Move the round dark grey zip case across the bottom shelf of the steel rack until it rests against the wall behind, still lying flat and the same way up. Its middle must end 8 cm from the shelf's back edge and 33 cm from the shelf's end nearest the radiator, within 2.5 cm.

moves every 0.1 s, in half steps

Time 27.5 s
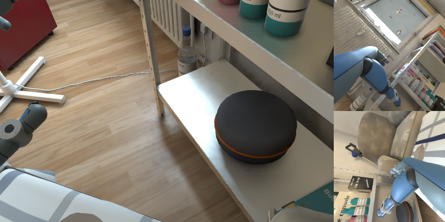C547 R462570291582485555556534425153t526483696i537667699m507668700r478668694e379528374 L385574437592488463471542414154t526517696i537333699m507332700r478331694e273507426

R498496499t500501500i500499500m500499500r500499500 L498496499
R507498509497498501500t500509502i500491501m500491500r500491500
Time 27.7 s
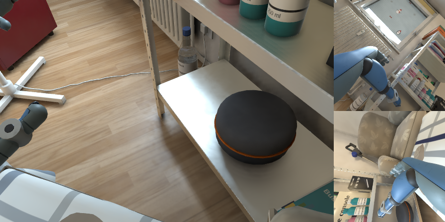C547 R462569291582485555556534425153t526484697i537666699m507667700r478668694e379528374 L385574437592488463471542414154t526517696i537333699m507332700r478331694e273507426

R519500523492496502500t500511502i500488501m500488500r500488500
R538504546482492506500t500516501i500486501m500488500r500488500
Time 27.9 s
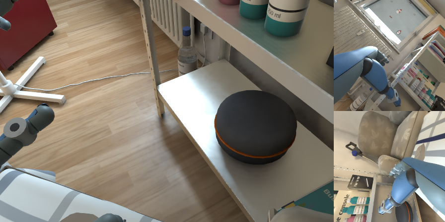C547 R464570292582486556557532425139t527492698i537656700m507658700r478658694e379527375 L385574437592488463471542414154t526517696i537333699m507332700r478331694e273507426

R557508567475488511500t500512500i500488500m500488500r500488500e512464531
R571512587467486515500t500509500i500490500m500488500r500488500e515450542
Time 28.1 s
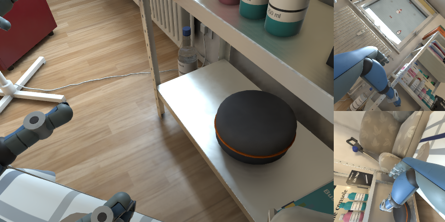C547 R468571298580493560559529425122t527501698i537648700m507651700r478651694e379526376 L385574438592488463471542414154t526517696i537333699m507332700r478331694e273507426

R579518601461486518500i500496500m500495500r500495500e517438550
R580528607456488523500t500504500i500497500m500495500r500496500e515426556
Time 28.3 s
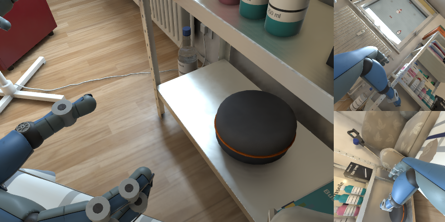C547 R474574306578503563561524424116t527503698i537645700m507647700r478647694e381522379 L385574437592488463471542414154t526517696i537333699m507332700r478331694e273507426

R581536610454488526500t500507500i500496500m500499500e544410559
R579548609455490529500t500501500i500498500m500497500e562396560
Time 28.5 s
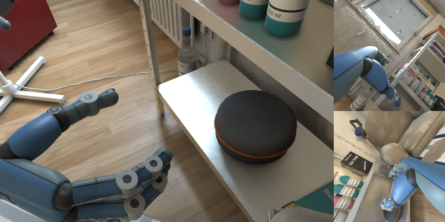C547 R481578315575515564562519423110t527508698i537643700m507645700r478645694e382516384 L385574437592488463471542414154t526517696i537333699m507332700r478331694e273507426

R579558606456492530500t500506500i500496500m500497500e562394556
R573570600459494534500t500498500i500501500m500499500
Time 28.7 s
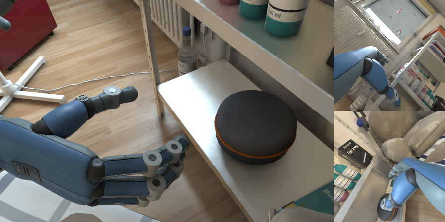C547 R487583323572528563562515423108t527509698i537641700m507643700r478645694e388508388 L385574438592488463471542414154t526517696i537333699m507332700r478331694e273507426

R570580593459496534500
R565592586460496535500
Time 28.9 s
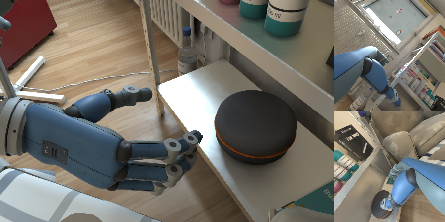C547 R492591330568541560562512422110t527507698i537643700m507644700r478645694e391502391 L385574437592488463471542414154t526517696i537333699m507332700r478331694e273507426

R562600575460498535500
R560610564460498535500
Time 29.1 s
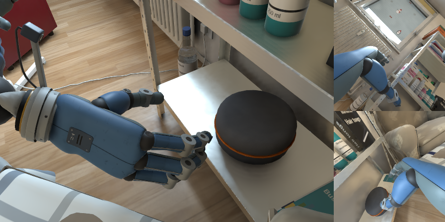C547 R497600336564553556561509422111t527506698i537643700m507644700r478645694e393497393 L385574437592488463471542414154t526517696i537333699m507332700r478331694e273507426

R557616553459498536500
R557622546460498535500
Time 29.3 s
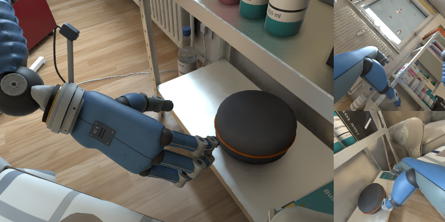C547 R501610340558564551561507421111t527506698i537643700m507644700r478645694e395495393 L385574437592488463471542414154t526517696i537333699m507332700r478331694e273507426

R555626536462498536500
R555628529463498534500
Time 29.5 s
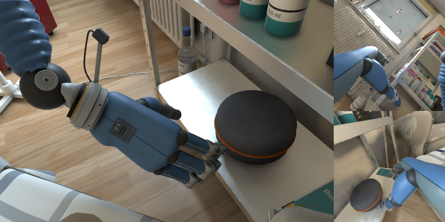C547 R505620342552573545562505421111t527506698i537643700m507644700r478645694e399496392 L385574438592488463471542414154t526517696i537333699m507332700r478331694e273507427

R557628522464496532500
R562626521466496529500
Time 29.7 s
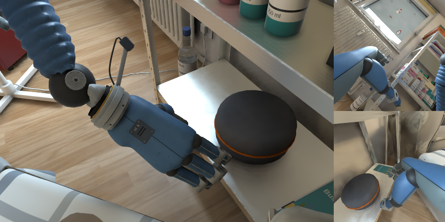C547 R510631344545581538562502422111t527506698i537643700m507644700r478645694e402498390 L385574438592488463471542414154t526517696i537333699m507332700r478331694e273507427

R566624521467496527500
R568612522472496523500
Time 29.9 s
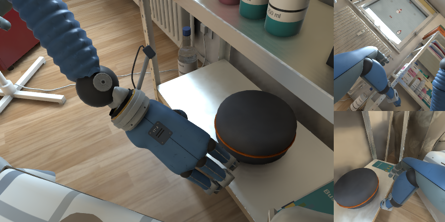C547 R515642345538587532563500422111t527506698i537643700m507644700r478645694e405503386 L385574438592488463471542414154t526517696i537333699m507332700r478331694e273507427

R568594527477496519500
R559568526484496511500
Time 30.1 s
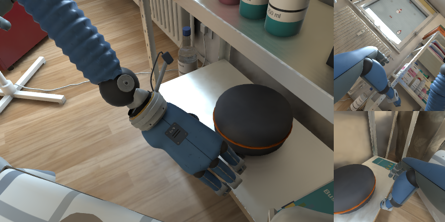C547 R520650347533590526564499423111t527506698i537643700m507644700r478645694e408509382 L385574438592488463471542414154t526517696i537333699m507332700r478331694e273507427

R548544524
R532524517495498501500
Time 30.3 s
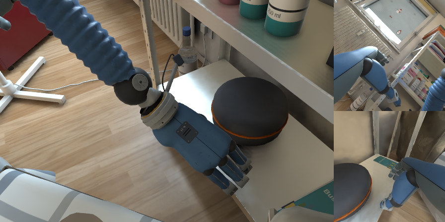C547 R524653349532592524564498423111t527506698i537643700m507644700r478645694e409513378 L385574438592488463471542414154t526517696i537333699m507332700r478331694e273507427

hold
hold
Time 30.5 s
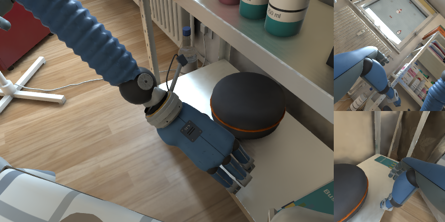C547 R525654350531592523565497424111t527506698i537643700m507644700r478645694e409515377 L385574438592488463471542414154t526517696i537333699m507332700r478331694e273507427

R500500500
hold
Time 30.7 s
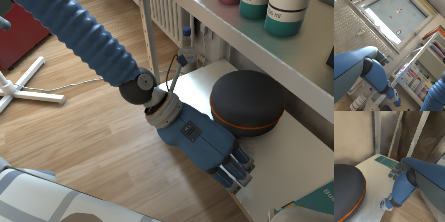C547 R525655350531592523565497424111t527506698i537643700m507644700r478645694e409516376 L385574438592488463471542414154t526517696i537333699m507332700r478331694e273507426

hold
R498494503503502499500t500498500i500502500m500502500r500501500
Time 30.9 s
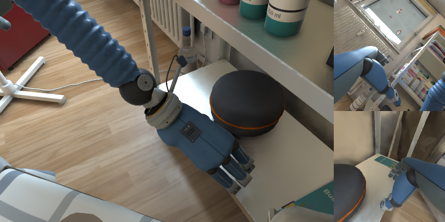C547 R525655350532592523565497424111t527506698i537643700m507644700r478645694e408516376 L385574437592488463471542414154t526517696i537333699m507332700r478331694e273507426

R493492524504506498500t500490500i500511500m500510500r500510500
R487488548508514495500t500483500i500513501m500517500r500515500
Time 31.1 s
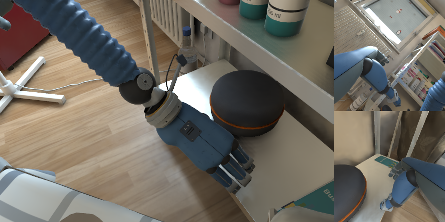C547 R525654351532592524563498423124t526500699i537650700m507650700r478651694e408516376 L385574437592488463471542414154t526517696i537333699m507332700r478331694e273507426

R481488575514524492500i500510500r500514500
R478486592519532488500i500507500
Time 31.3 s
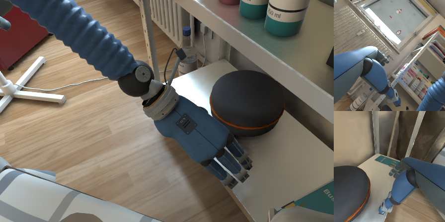C547 R524654357535590525558500419143t526489698i537657700m507660700r478660694e404517377 L385574438592488463471542414154t526517696i537333699m507332700r478331694e273507426

R473488598523538486500i500504499
R474490601524538484500
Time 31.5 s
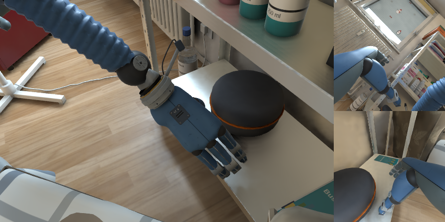C547 R522653365541587526549503413146t526489698i537660700m507661700r478661694e398520377 L385574437592488463471542414154t526517696i537333699m507332700r478331694e273507426

R478490603524540484500
R482490604524538484500
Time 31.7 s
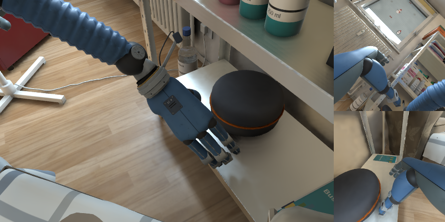C547 R521652373548584526539506408146t527489698i537660700m507661700r478661694e393524376 L385574437592488463471542414154t526517696i537333699m507332700r478331694e273507426

R491490600523534486500
R502490594520528486500
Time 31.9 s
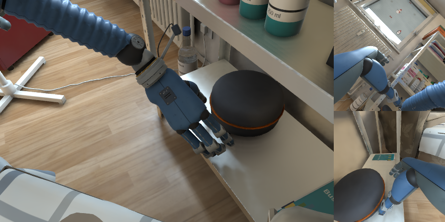C547 R520651381553581525529510405146t527489698i537660699m507661700r478661694e392526374 L385574438592488463471542414154t526517696i537333699m507332700r478331694e273507426

R518490579515518490500
R531492561511510493500
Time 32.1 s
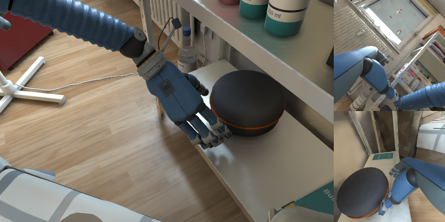C547 R522651387557578524524512404146t527489698i537660699m507661700r478661694e394527372 L385574438592488463471542414154t526517696i537333699m507332700r478331694e273507427

R545492534
R553494513505498499500
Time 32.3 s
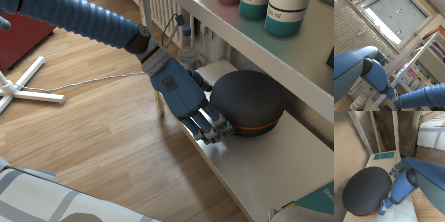C547 R525651390559577524522513403146t526489698i537660699m507661700r478661694e399528370 L385574438592488463471542414154t526517696i537333699m507332700r478331694e273507427

R562494493504494500500
R568492480
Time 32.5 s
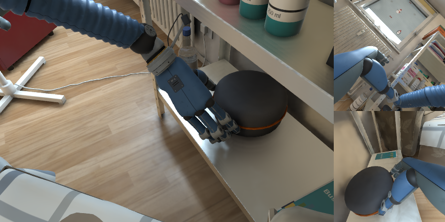C547 R529651390558577526524514404147t526488698i537660699m507661700r478661694e404528368 L385574438592488463471542414154t526517696i537333699m507332700r478331694e273507427

R573492472502492501500
R571492471502492501500
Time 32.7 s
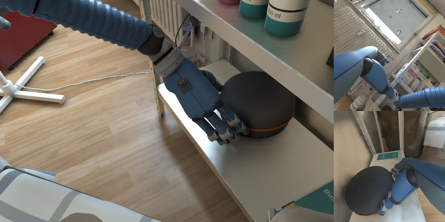C547 R535651388558577527525514404147t526488698i537660699m507661700r478661694e409528365 L385574438592488463471542414154t526517696i537333699m507332700r478331694e273507427

R562492474
R551492482500494500500t501502500
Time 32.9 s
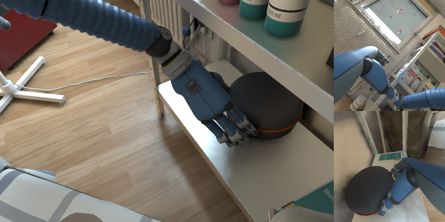C547 R540651386557577528527514405147t526488698i537660699m507661700r478661694e414528363 L385574438592488463471542414154t526517696i537333699m507332700r478331694e273507427

R538492490
R527492498
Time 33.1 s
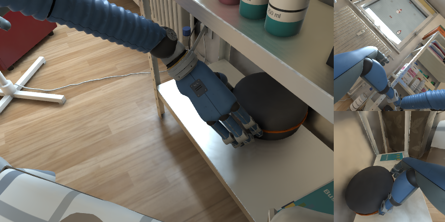C547 R543651386557578528528514405146t526489698i537661699m507661700r478661694e418528360 L385574438592488463471542414154t526517696i537333699m507332700r478331694e273507427

R516492500t502501500
hold
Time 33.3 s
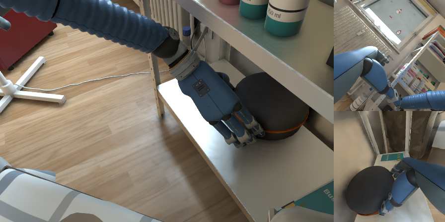C547 R544651386556578528528514405147t524488697i536662699m507661700r478661694e421528358 L385574437592488463471542414154t526517696i537333699m507332700r478331694e273507426

Rt504502501i501499501
R504490500503500499500
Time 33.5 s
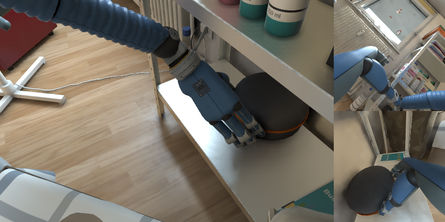C547 R544651386557578528528514405148t524488697i536663699m507661700r478661694e421528358 L385574437592488463471542414154t526517696i537333699m507332700r478331694e273507426

hold
Rt505502501i502497501
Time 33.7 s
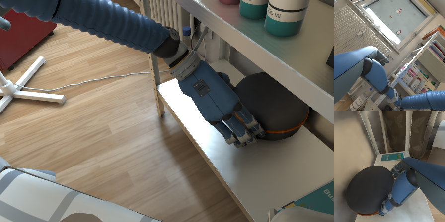C547 R544651386557577528528514405148t524488697i536663699m507661700r478661694e421528358 L385574437592488463471542414154t526517696i537333699m507332700r478331694e273507426

R503490499i502496501
R501490498t506499500i502498501m500504500r500504500
R488490493t507495499i502500500m500507500r500507500
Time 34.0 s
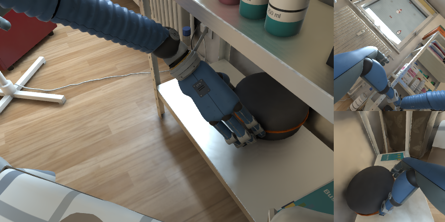C547 R544651386557577528528514405149t524488697i536663699m507662700r478662694e421528358 L385574437592488463471542414154t526517696i537333699m507332700r478331694e273507426

R470490484t507495499i502501500
R443490475t506495499i502503499
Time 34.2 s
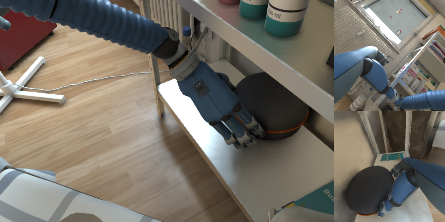C547 R543651386556577529528515405153t529484697i538663699m507667700r478668694e418528360 L385574438592488463471542414154t526517696i537333699m507332700r478331694e273507426

R419490463500500500500t501497500i500505499e390498562
R397492454499500502500t497499500i499504499e380490568
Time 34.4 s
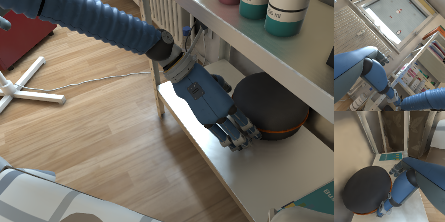C547 R538651384556577530529516406153t531481696i539666699m507668700r478668694e409528366 L385574438592488463471542414154t526517696i537333699m507332700r478331694e273507426

R384490444497502505500t496501500
R373490440495502509500
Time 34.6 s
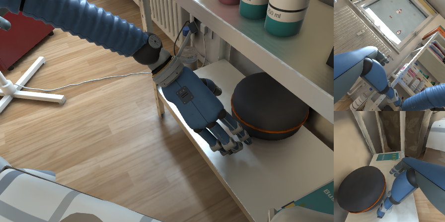C547 R530650380555578531530516406153t529481696i538668698m507668700r478668694e399526372 L385574438592488463471542414154t526517696i537333699m507332700r478331694e273507426

R369490435494502510500t498501500
R372490437493500512500
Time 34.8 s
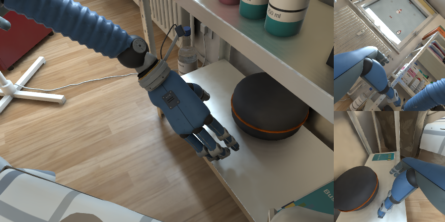C547 R520650375553579530530516406153t527482696i538668698m507668700r478668694e391522377 L385574437592488463471542414154t526517696i537333699m507332700r478331694e273507426

R378492438494500510500
R394492448494502510500
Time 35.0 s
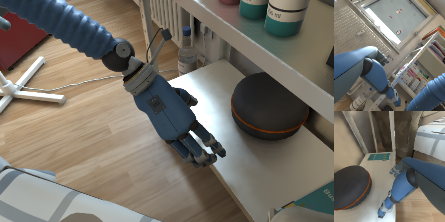C547 R511649371551581530530516406153t527482696i537668698m507668700r478668694e385518382 L385574437592488463471542414154t526517696i537333699m507332700r478331694e273507426

R412494456
R439494470
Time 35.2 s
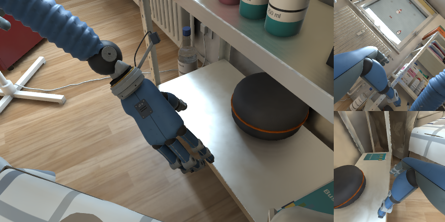C547 R504649367549582529530516406153t527482696i537668698m507668700r478668694e381515385 L385574437592488463471542414154t526517696i537333699m507332700r478331694e273507426

hold
R483496490
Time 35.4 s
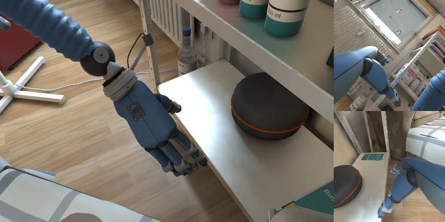C547 R500649365549583528529515405153t527482696i537668698m507668700r478668694e379514385 L385574437592488463471542414154t526517696i537333699m507332700r478331694e273507426

hold
R498496496499500502500
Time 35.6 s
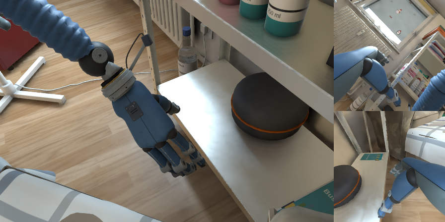C547 R499649365549583528528515405153t527482696i537668698m507668700r478668694e378514386 L385574437592488463471542414154t526517696i537333699m507332700r478331694e273507426

hold
hold
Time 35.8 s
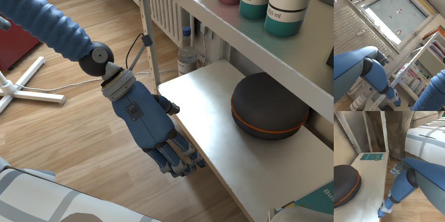C547 R499649365548583528529515405153t527482696i537668698m507668700r478668694e379513386 L385574438592488463471542414154t526517696i537333699m507332700r478331694e273507426

hold
hold
hold
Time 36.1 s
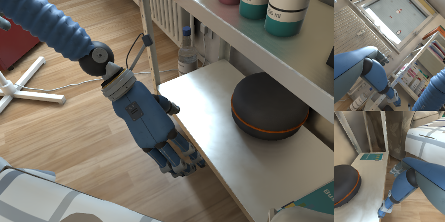C547 R499649364548583528529515405153t527482696i537668698m507668700r478668694e379513386 L385574438592488463471542414154t526517696i537333699m507332700r478331694e273507426

R498494499
R498492499
hold
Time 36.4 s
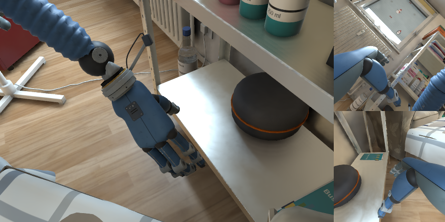C547 R499649364548583528529515405153t527482696i537668698m507668700r478668694e379513386 L385574438592488463471542414154t526517696i537333699m507332700r478331694e273507426

R498492499
hold
